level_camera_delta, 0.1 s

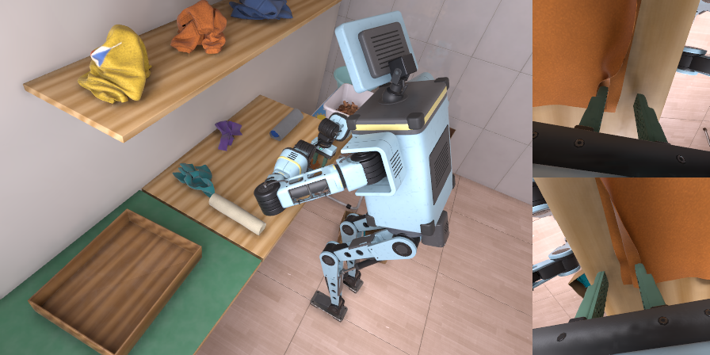R 366 1129 1282, 0 100 0, -80 0 60, 37. L 249 1129 1115, 0 100 -1, 80 -1 -60, 35. Base. Camera 1149, 7 69 72, 99 -10 0

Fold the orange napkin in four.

R509493493497498500500 L508493494
